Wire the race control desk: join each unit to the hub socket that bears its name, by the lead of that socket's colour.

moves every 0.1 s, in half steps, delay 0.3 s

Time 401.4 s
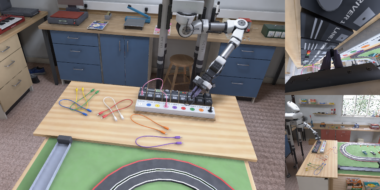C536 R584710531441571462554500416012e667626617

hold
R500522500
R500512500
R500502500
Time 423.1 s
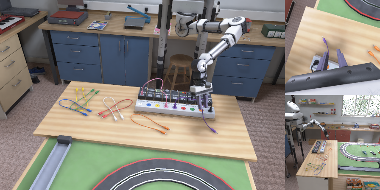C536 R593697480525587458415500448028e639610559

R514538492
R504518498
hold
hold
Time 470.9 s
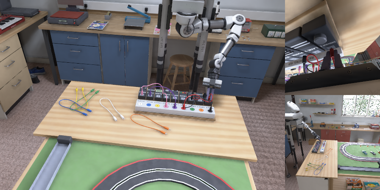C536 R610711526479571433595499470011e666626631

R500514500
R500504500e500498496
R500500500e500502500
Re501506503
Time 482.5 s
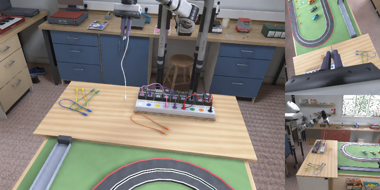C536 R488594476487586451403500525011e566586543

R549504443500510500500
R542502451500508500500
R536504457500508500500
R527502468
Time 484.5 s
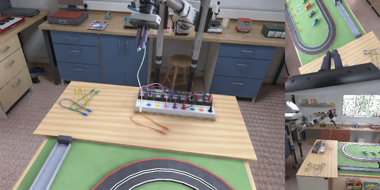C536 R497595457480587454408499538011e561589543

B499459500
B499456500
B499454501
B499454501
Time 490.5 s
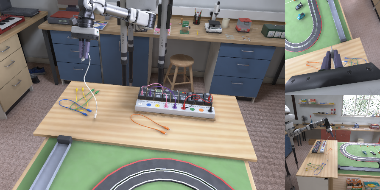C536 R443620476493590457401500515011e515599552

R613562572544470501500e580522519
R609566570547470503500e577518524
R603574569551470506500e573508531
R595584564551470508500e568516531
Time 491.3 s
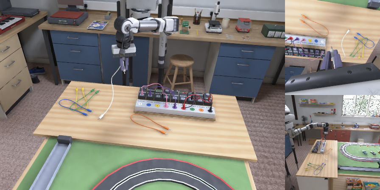C536 R485650503496599515404500473011e547607561

R555614537546474521500e536576513
R537620528546478524500e517604499
R522624518544482525500e498612492
R506620509535490519500
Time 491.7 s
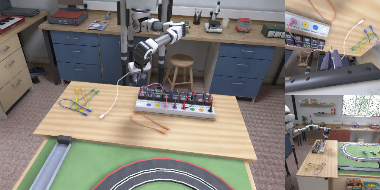C536 R498672512478588543411500455011e557619565

R502610504521494511500
R499582502508498505500
R500556500
R500526500
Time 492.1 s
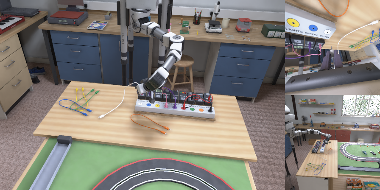C536 R501696514463570560415500447011e554639562

hold
hold
hold
hold
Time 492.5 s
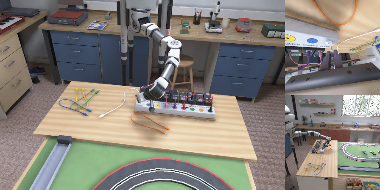C536 R501703514462570561415500447011e553643562

R508506498497500498500
R514510497495500497500
R512512496
R504510498498500499500
R500510500
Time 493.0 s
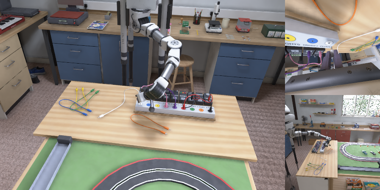C536 R502704514462571560415500447011e554643563

R500512500
R500512500
R500512500
hold
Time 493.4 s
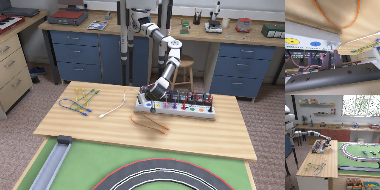C536 R503706514463572559415500447011e554644563

hold
hold
R500514500
R500524500
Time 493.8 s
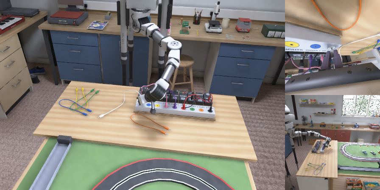C536 R503707514463572559415500447011e553645563

R500528500
R500528500
R500524500
R500520500
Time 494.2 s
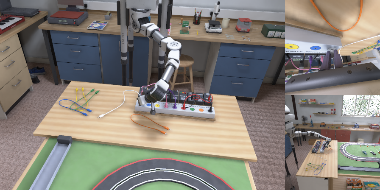C536 R503709514462571559415500447011e553646562

R500510500
R500500500
R500496500
hold
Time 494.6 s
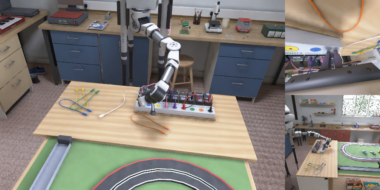C536 R503710514462571559415500447011e552646562

hold
hold
R501496498500500500517
hold
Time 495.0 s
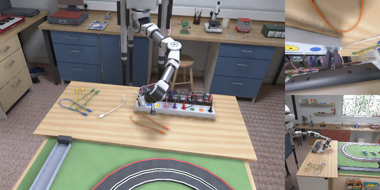C536 R503710514463572559415500447011e553646563

hold
hold
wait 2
R502488497
R507468488
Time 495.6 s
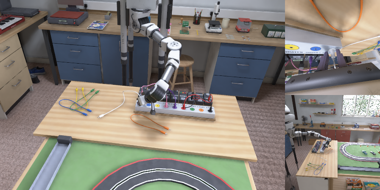C536 R503709513463572559415500447028e553645563

R508444479487514494500
R504430474464538482500
R488428474445556475500
R472442480436562479500
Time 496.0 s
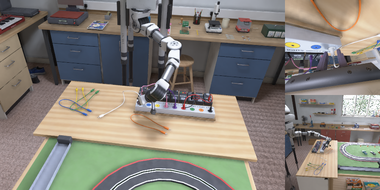C536 R504705512463572559415500447028e553642562

R456462484431564486500
R444476488432564493500
R428488491431564502500
R418504491431564509500e531496526
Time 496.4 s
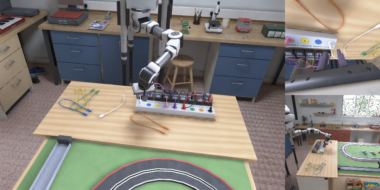C536 R501692508493594534402499482028e555624563

R405520490433564517500e532524525
R394534488436564524500e530552521
R387548489441562531500
R379560491445562539500
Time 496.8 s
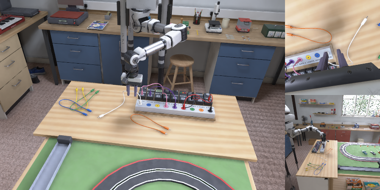C536 R486691506497599487404500527028e561622568

R384570489454556540500
R400576490466544533500
R429572489479528522500
R458558492491512511500
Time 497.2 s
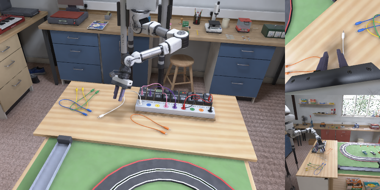C536 R463700504463583458425500566028e564640570

R483538494
R495518497
hold
hold
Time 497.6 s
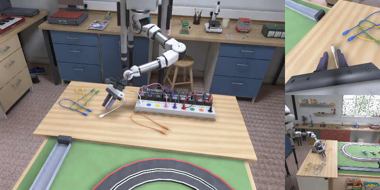C536 R450713502445571456437500578028e560653570

hold
hold
R483514485499498502500
R470528472
R469534474
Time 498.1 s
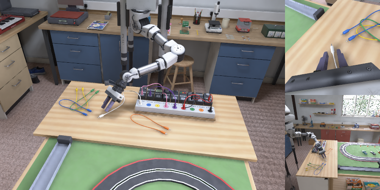C536 R450714502446571455437500577028e560654570

R484528483
R494522494
R499518497
R500514500
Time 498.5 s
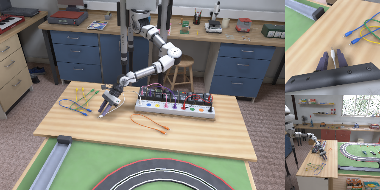C536 R445719497445571455436500577028e554658567

R500510500
R500506500
hold
hold
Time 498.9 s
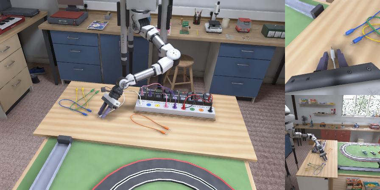C536 R445722497445570455436500577028e554660567

R500504500500500500472
hold
hold
hold
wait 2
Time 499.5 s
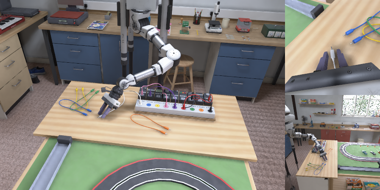C536 R444722497445570455436499577017e554661567

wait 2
R507480497
R513452494502496497500
R532414490504486493500e519436493
R554392484512474489500
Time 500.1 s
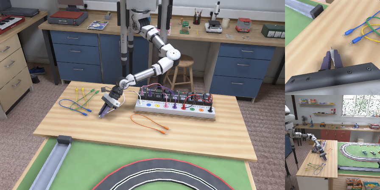C536 R444722497445570455436499577011e554660567

R576384479519460484500
R591392479526448481500
R602400481530438481500
R611406484535432482500
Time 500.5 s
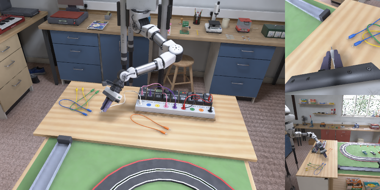C536 R453705495455575452427500569011e558645566

R618414491540428485500
R623422496545424488500
R626428505548420495500
R627432515550418503500
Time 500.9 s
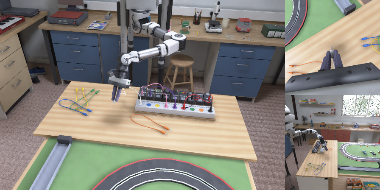C536 R473685491485589457405499532011e558628565

R625438526550416510500
R622444536549416516500
R615452546545416523500
R611464557540416530500
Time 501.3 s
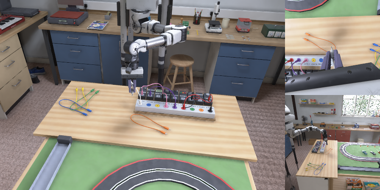C536 R498671493502599486403499478011e559618567

R600490570537418535500
R592518579532420539500
R577546585524424541500
R565562588518430539500
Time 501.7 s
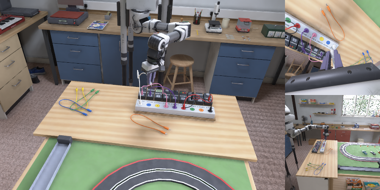C536 R521662502484598513431498427011e570619578

R553572589512434538500
R546578590506438536500
R536588586502442534500
R528596581499450532500
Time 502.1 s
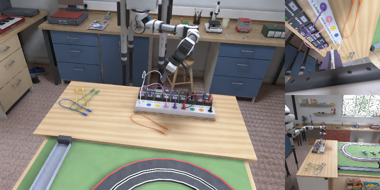C536 R536672519451586511477500403011e586635604

R518600563498464522500
R509598546498480511500
R501578524500494504500e484550537
R500554512e489534514
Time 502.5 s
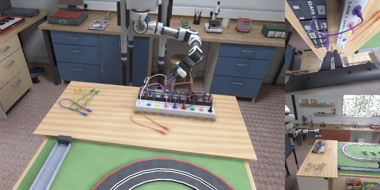C536 R543689536432572489516500401011e589655635

R501528503
R500510500501500498500
hold
hold
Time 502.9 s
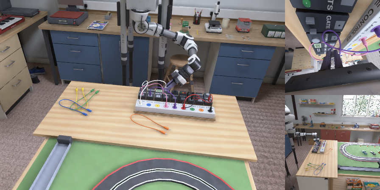C536 R543704540430570485521500402011e586662640

hold
R496492502
R490486505
R474490505
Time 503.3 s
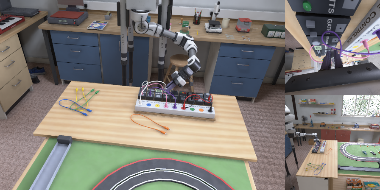C536 R543704540430570485521500402011e586662640

R461498502
R457508494
R464514487
R473516483
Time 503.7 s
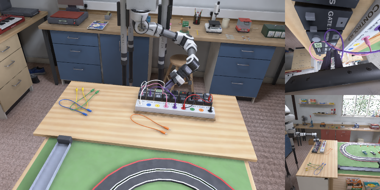C536 R539702541431570485521500402011e587662640

R483514485
R491508492
hold
R500500500
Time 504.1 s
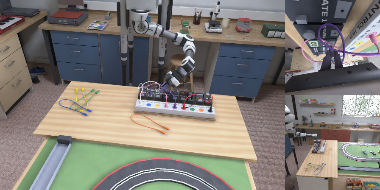C536 R533705538430570485521500402011e586663637

hold
hold
R500506500499500497500
R500510500500500496500
R500512500
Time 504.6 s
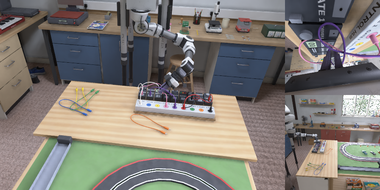C536 R532706538430570485521500402011e586663637

R500508500501500498500
R500510500
R500510500
R500512500
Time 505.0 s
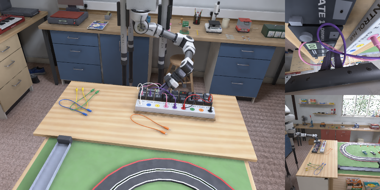C536 R532708538432572485521500402011e586663636

R500512500
hold
R500508500
hold
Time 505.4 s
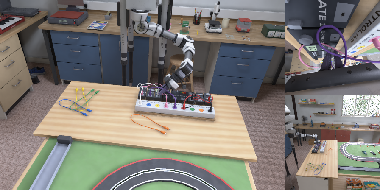C536 R532709538432572485521500402011e586664636

hold
hold
R500514500
R500524500
R500530500e493518500
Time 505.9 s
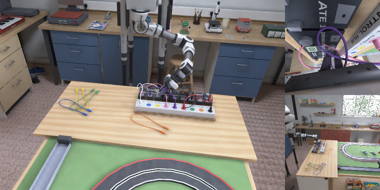C536 R532710538432572485521500402011e586664636

R500532500
hold
hold
R500512500
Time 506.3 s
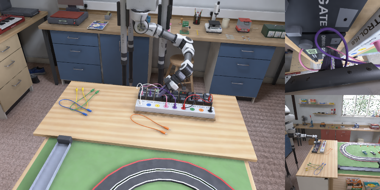C536 R532712538431570485521499402011e585667637

R500502500
R500500500
R500498500
hold
hold
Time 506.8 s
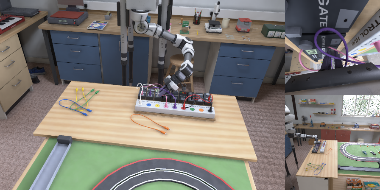C536 R532712538431571485521500402011e585666637

R500498500500500500517
hold
hold
hold
hold
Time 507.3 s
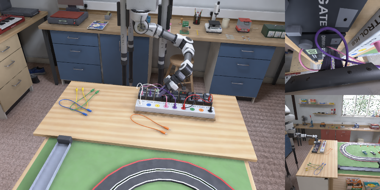C536 R532712538432572485521500402011e585666637

hold
R504490500501500498500
R512470503500500496500
R521438501502502485500
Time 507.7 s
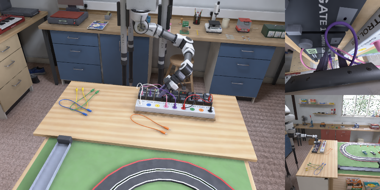C536 R532711538432572485521500402028e585665637

R527408498506504468500
R525392487509514451500e529368438
R517390468509528437500e516350399
R506402445507540429500
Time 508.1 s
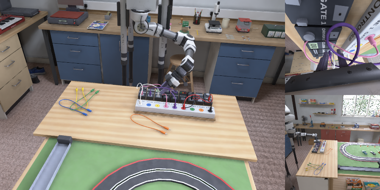C536 R536700538440579488520500402028e589655635

R500416425502546426500
R494438407496548427500
R494462393489548427500
R492498384484546431500
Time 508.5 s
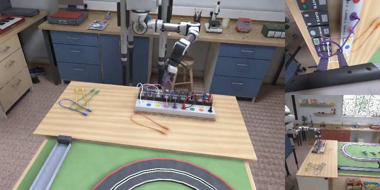C536 R538681529481598500495500400028e588625611

R492538384481542439500
R493568390479536447500
R496584396479530454500
R497590402479524458500
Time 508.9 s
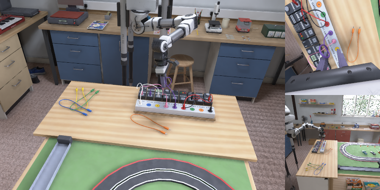C536 R536678507527596490464500407028e573611585

R498596409478520463500
R501600423480514468500
R505600442483506475500
R507588462487502483500
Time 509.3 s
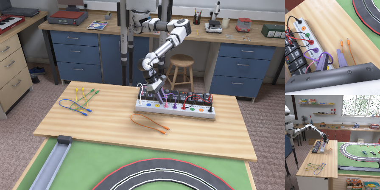C536 R534695486550581470448501414028e561617569

R507566478492500490500
R506540490
R505520496
R504508498500502500500
